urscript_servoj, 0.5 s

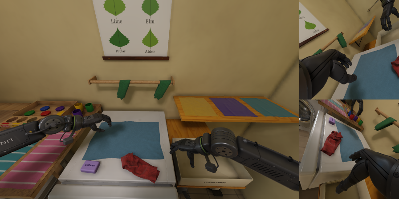R joints 43 65 -49 136 71 -63 14, 385 -142 211, -5 5 -100, 62 78 1, 81, tips 13 -10 103, 18 89 104, 3 90 105, -11 90 102, -24 88 86. L joints 99 79 -106 117 -65 24 149, 498 221 282, 27 -32 -91, -59 69 -42, 29, tips 12 -19 105, 18 -60 106, 3 -60 105, -10 -61 102, -24 -62 92. Torso joints 715. Base. Head 0 32. Camera 143 0 667, 85 0 -53, 0 -100 0
servoj([0.7531, 1.1323, -0.8567, 2.3806, 1.2378, -1.1074, 0.2408]) # right
rq_move(0) # right
set_thumb([0.013, -0.010, 0.103]) # right
set_index([0.018, 0.089, 0.104]) # right
set_middle([0.003, 0.090, 0.105]) # right
set_ring([-0.011, 0.090, 0.102]) # right
set_little([-0.024, 0.088, 0.086]) # right
servoj([1.7352, 1.3830, -1.8585, 2.0450, -1.1318, 0.4179, 2.6088]) # left
rq_move(165) # left
set_thumb([0.012, -0.019, 0.105]) # left
set_index([0.018, -0.060, 0.106]) # left
set_middle([0.003, -0.060, 0.105]) # left
set_ring([-0.010, -0.061, 0.102]) # left
set_little([-0.024, -0.062, 0.092]) # left
set_torso([0.715])
set_base([0.000, 0.000, 0.0000])
set_head([0.0006, 0.5513])

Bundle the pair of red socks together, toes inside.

servoj([0.7968, 0.8778, -0.9529, 2.4089, 1.0946, -1.1675, 0.1901]) # right
servoj([1.7346, 1.3835, -1.8584, 2.0462, -1.1310, 0.4170, 2.6079]) # left
rq_move(163) # left
set_thumb([0.012, -0.018, 0.105]) # left
set_base([0.000, 0.000, -0.0001])
